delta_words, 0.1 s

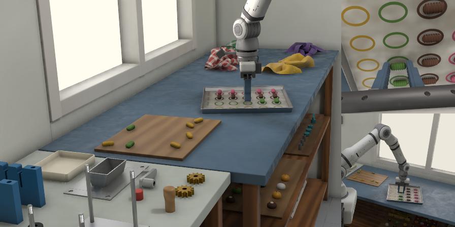R 233 461 1705, 0 100 -1, 10 0 100, 31. Base. Camera 490, -1 29 96, 100 5 0

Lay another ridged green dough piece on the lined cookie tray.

R down 8 close 1
